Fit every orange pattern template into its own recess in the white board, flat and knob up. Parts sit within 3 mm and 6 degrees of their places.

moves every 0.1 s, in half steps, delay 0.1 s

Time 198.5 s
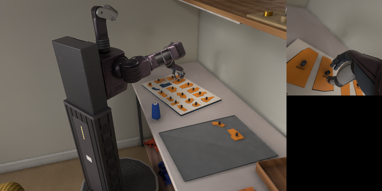C529 R546683633505600500598496520024t512521604i520558605m505558605r492534555l483533550e535613567

R520490431498490501500e536458445
R528496412498488501500e547468424
R534500399498484501500e552480406
R536500391500484500500e553492389
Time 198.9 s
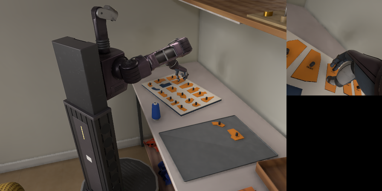C529 R551681619504600500596496528024t512521604i520558605m505558605r492534555l483533550e542605557

R534498389501484502500
R533498390499484503500
R533498390498482501500
R534500392498482501500e521528355
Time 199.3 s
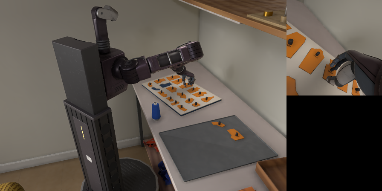C529 R558681597503600501592497539024t512521604i520558605m505558605r492534555l483533550e552603534

R534500389498482501500e509548344
R536500388500484500500e492552343
R536500388500484500500e475540351
R536500391500484500500e462536356
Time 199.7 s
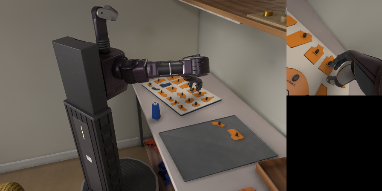C529 R567681572503600501586497551024t512521604i520558605m505558605r492534555l483533550e552612497

R536498391498484501500
R536498388498484501500
R534498392498484501500
R533500397500484500500
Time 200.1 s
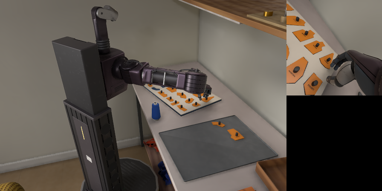C529 R573681553502600501581498559024t512521604i520558605m505558605r492534555l483533550e544616478

R533500402500484500500
R533500402498484501500
R533500397498484501500
R535500393498484501500
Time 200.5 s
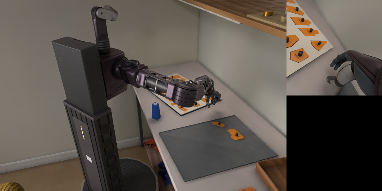C529 R579681534501600501574499567024t512521604i520558605m505558605r492534555l483533550e532620462

R537500392499482498500e453512463
R537498392497482499500e461514472
R535498393497482499500e471512480
R535500393498482501500e481512488
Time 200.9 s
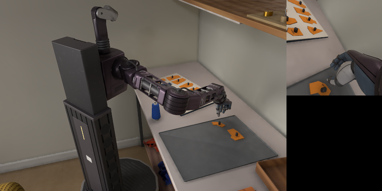C529 R587681512501600501566499575024t512521604i520558605m505558605r492534555l483533550e522622454

R534502396498482501500e491518496
R531500403500484500500e498514501
R527502415499486498500e509512506
R523504431497488499500
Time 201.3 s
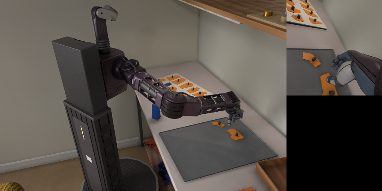C529 R593681491500600501558499582024t512521604i520558605m505558605r492534555l483533550e519625452

R517506452497492499500
R510506470498494501500
R504506483
hold
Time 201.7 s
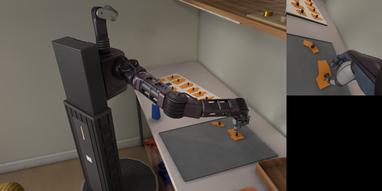C529 R596683482500600500553500585024t512521604i520558605m505558605r492534555l483533550e521626454

R500500500499500498500
hold
hold
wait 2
R498500504
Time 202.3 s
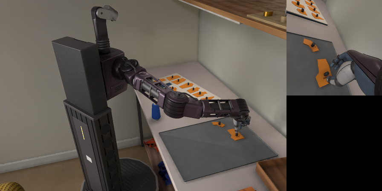C529 R597683482500600500553500585024t512521604i520558605m505558605r492534555l483533550e522626454

R499500506
hold
hold
hold
R498514501
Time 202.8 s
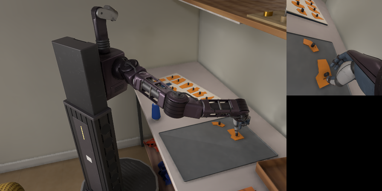C529 R597683482500600500553500585024t512521604i520558605m505558605r492534555l483533550e522626454

R499528503
R499530503
R498522501t500505500i500496500m500496500
R497514502
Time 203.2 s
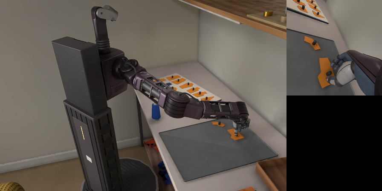C529 R597687482500600500553500585024t512521604i520558605m505558605r492534555l483533550e523627455

R498508501t500505500i500496500
Rt500504500i500496500m500496500
Rt500504500i500496500m500496500
R498500504t500504500i500496500
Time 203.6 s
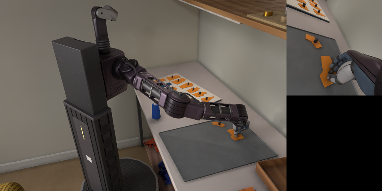C529 R597690482500600500553500585014t512527604i520553605m505554605r492534555l483533550e523627455

Rt500504500i500495500m500496500
Rt500505500i500495500m500496500
R498498501t500505500i499495500m500496500
Rt500502499i499499500m500501500
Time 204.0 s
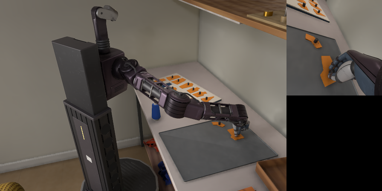C529 R597690482500600500553500585006t512530605i521549605m505549605r492534555l483533550e523627455

R498496501t501506498i499498499m500499499r500500499
R498488501t501510496i499496498m500497498r500500497l500500498
R498478504t501509497m500496498
R495462508500502500500
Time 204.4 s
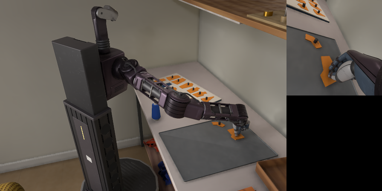C529 R597689482500600500553500585004t512532604i520548606m505549605r492534555l482533549e523627455

R492450517500504500500t501507498m500496499r500500498l500500498
R479454534500508500500r500500498
R468466555500514500500r500500498l501500498
R459482575500520500500
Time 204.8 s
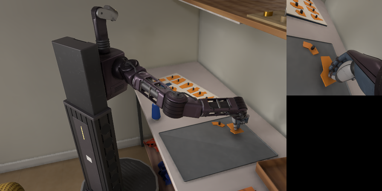C529 R595681485500600500555500583004t512532604i520548605m505549605r492534552l482533547e520625453

R455492590500524500500t501509497i499495498m500496498r500500498l500501498e483486487
R452498593500526500500r500500498e491490494
R451500592501524502500r500500498
R451498587503524501500r500501498l500501499
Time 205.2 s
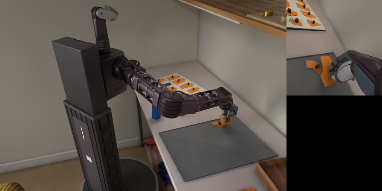C529 R587679501501600499567500574003t512532604i520548605m506548605r492534550l482534545e516623450

R452500586503524501500
R453500591502524499500
R453500591500524500500e537504526
R450498597500526500500r499501499l500501499e551502537
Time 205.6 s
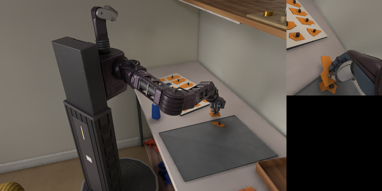C529 R577679518500600500578500563003t512532604i520548605m506549605r492535548l482535544e519621451

R448498601501528502500e566494553
R445500605501530502500e580486572
R443500606500530500500
R443500606500530500500
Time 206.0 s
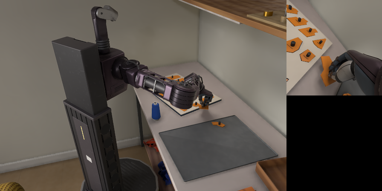C529 R566679540500600500589500545003t512532604i520548605m506549605r491536547l482536543e536619466

R443498606502530499500
R441500610501528502500
R438500609501528502500e564434689
R443500606500530500500e534384721
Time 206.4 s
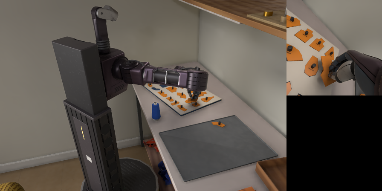C529 R556679558500600500596500529003t512532604i520548605m506549605r491536547l482536543e549616487

R449494603501530497500e499380725
R445496605499530498500e472422704
R441498605500530500500e456460676
R439498606500530500500e441470659
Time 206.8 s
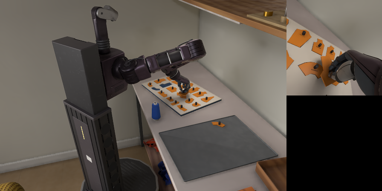C529 R546679578501600500599499510003t512532604i520548605m506549605r491536547l482536543e551597529

R439498606501528502500e422470647
R438498609500528500500e417480632
R441498605500528500500e414494615
R442502600500526500500e416508600
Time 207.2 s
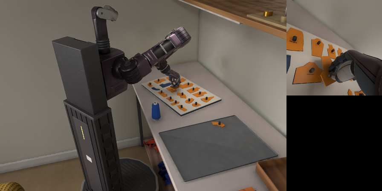C529 R535679599501600499599499490003t512532604i520548605m506549605r491536547l482536543e537591559

R447504592501524502500e424518583
R453510576501520502500e443534564
R466514559502516499500e456536546
R477520538502510499500i499496499m499495498r500501500e468530532
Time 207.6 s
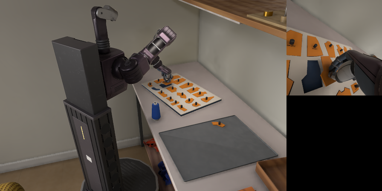C529 R524680617500600499596500473003t512532604i520548605m506549605r491536547l482536543e523595576

R486516523502506499500
R495508510
R497504502
hold
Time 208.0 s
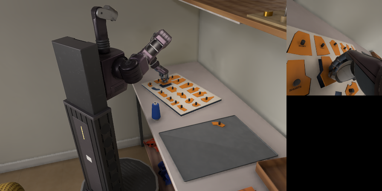C529 R521683623500600499595499468003t512532604i520548605m505548605r491536547l482536543e518599580

hold
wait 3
R501498497
hold
hold
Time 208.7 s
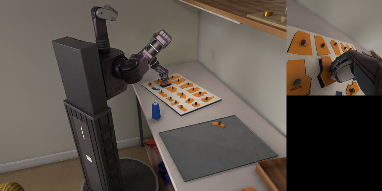C529 R521683623500600500595499468003t512532604i520548605m505548605r491536547l482536543e518600580

hold
R496508500500500496500
R494516501500498493500
R494520501
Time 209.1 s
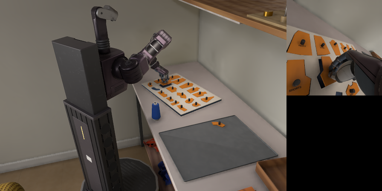C529 R521684623502600499595498468003t512532604i520548605m505548605r491536547l482536543e518600580

R497516499
R499514498
R499512498
R497506499
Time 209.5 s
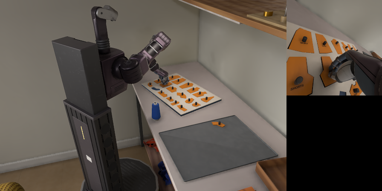C529 R521688623503600500595497469003t512532604i520548605m505548605r491536547l482536543e517603582

hold
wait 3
Rt500504499i499498499m500498499
Rt500501500i500499500m500499500
Rt500498500i500502500m500502500
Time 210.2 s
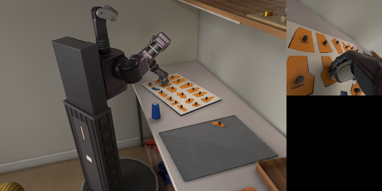C529 R521688623503600500595497469003t512532604i520548605m505548605r491536547l482536543e517603582

Rt500496500i500504500m500504500
Rt500490500i501510500m500510500r500500501l500500501
Rt500490500i500509500m500510500r500498505l500498504
Rt500493500i500506500m500505500r500499503l500499503
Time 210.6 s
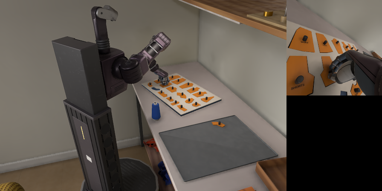C529 R521688623503600500595497469012t512528605i520552605m505552605r491536547l482536543e517603582

Rr500498505l501498504
Ri499500500r500499504l500500502
Rr500499504
Rm501500500r500500502l500500501
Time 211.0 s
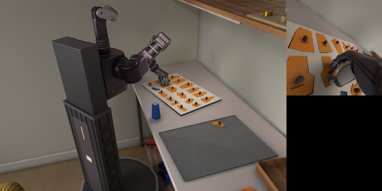C529 R521688623503600500595497469024t512521605i520558606m505558605r492534553l482534547e517603582

Rr500500501l500500501
Rr500500501
R497498499l500500501
R497494499
R497488499
R501478497
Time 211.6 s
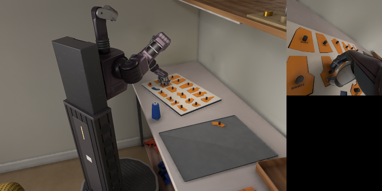C529 R521688623503600500595497469024t512521605i520558606m506558605r492534555l481534549e517603582

R507464493
R521462485
R537474472500498500500
R555488456e539474464
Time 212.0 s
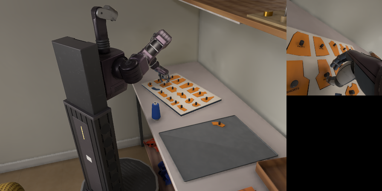C529 R523682622504600500595497469024t512521605i520558606m506558605r492534555l481534549e519599580

R570496442500498500500e546470453
R579498430
R580498424500498500500
R580498420500498500500
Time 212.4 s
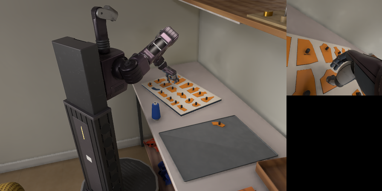C529 R536681611503600500595497470024t512521605i520558606m506558605r492534555l481534549e528593571

R577500416498498501500
R572500415498498501500
R567498411500498500500
R563498409500498500500e551500400
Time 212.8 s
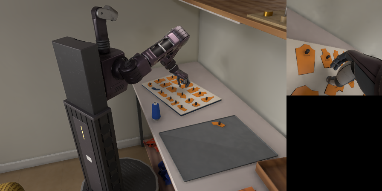C529 R552681595502600500596498472024t512521605i520558606m506558605r492534555l481534549e539591555

R561498405500496500500e551512386
R559500402e547522374
R554498401500498500500e536528369
R548498399500498500500e526532364
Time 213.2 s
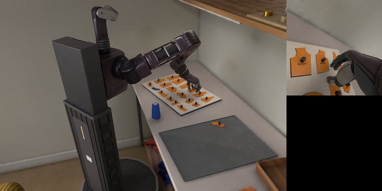C529 R564681577502600500596498474024t512521605i520558606m506558605r492534555l481534549e549592534

R544498397e514538359
R540500395498498501500e500544356
R538500391498498501500e486550353
R534498392e472554357
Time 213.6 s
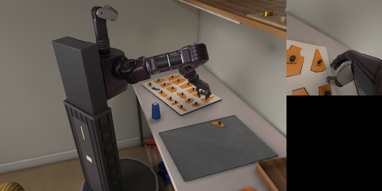C529 R574681556501600500597499475024t512521605i520558606m506558605r492534555l481534549e552599506

R528500390500498500500e456570358
R524500391500498500500e441580360
R520500389500498500500e427584371
R515500392500498500500
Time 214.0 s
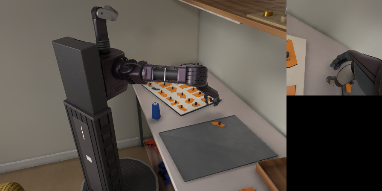C529 R580681535500600500597500477024t512521605i520558606m506558605r492534555l481534549e544612478

R508502396498498501500e423552414
R506504407e436516436
R503506422497498499500e450494454
R502508447e463496467
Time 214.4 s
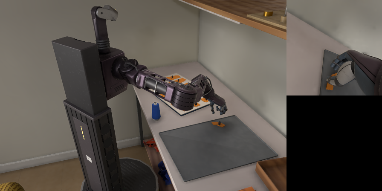C529 R583681512500600500598500478024t512521605i520558606m506558605r492534555l481534549e527622458

R502506468e478494480
R499504484
hold
hold
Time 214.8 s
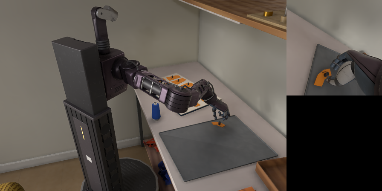C529 R583683506500600500598500479024t512521605i520558606m506558605r492534555l481534549e524621455

R499500503
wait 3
R498500504
R499500506
hold
hold
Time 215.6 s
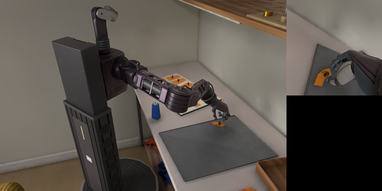C529 R583683506500600500598500479024t512521605i520558606m506558605r492534555l481534549e524621455

hold
R498514501
R498528501
R500532500
R500526500t500506500i500494500m500496500l501499501
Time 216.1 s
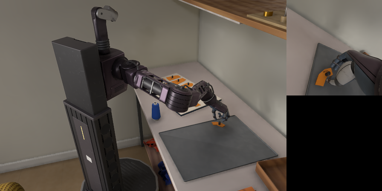C529 R583685506500600500598500479024t512521605i520558606m506558605r492534555l481534549e525621456

R498516501
R498508501i500494500m500495500
R499502503t500505500i500494500m500495500
Rt500505500i500494500m500495500
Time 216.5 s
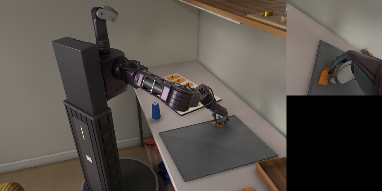C529 R583689506500600500598500479015t512526605i520552606m506554605r492534556l482533550e526621457

R498500501t500505500i500494500m500495500
R498500501t500505500i500493500m500495500
Rt500501499i500497499m500495500
Rt501505498i499497498m499499499
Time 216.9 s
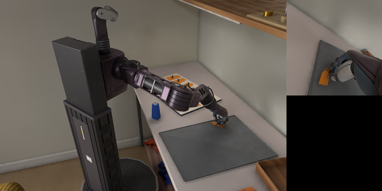C529 R583689506500600500598500479006t512529605i520547606m506549605r492534556l482533550e526621457

Rt501510496i499496497m499498498r500500498l500500498
R498498501t502513496m499498498
R498488501t501510498r500500497l501500498
R498478501500498500500t501506499i499496499m500497499l501500498
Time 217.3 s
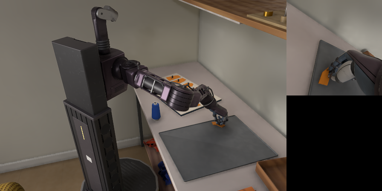C529 R583690506500600500598500479003t512531604i520546605m505548605r492534554l482533548e526621457

R498462504500496500500r500500498
R494452509500494500500r500500498l500500498
R487454517500488500500r500500498
R480468529500480500500t500507497r500500498l500501498
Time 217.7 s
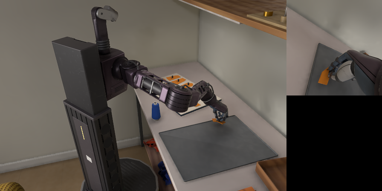C529 R582683507500600500598500481004t513531605i521546606m505549605r492534552l483533546e524621455

R472482539500470500500r500501498
R468494546500464500500i498495498m500496498
R465498550500460500500t501507498l500501499e497506499
R463500554500458500500r500501499
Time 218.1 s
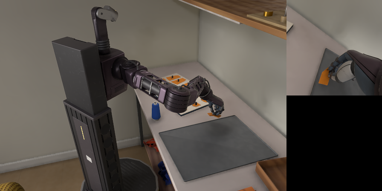C529 R578679513500600500600500499003t512531604i520546606m505549605r492534550l482534545e523620454

R462500552500458500500t501508498
R460500553500458500500r500501499
R462498552500458500500
R463500554500458500500
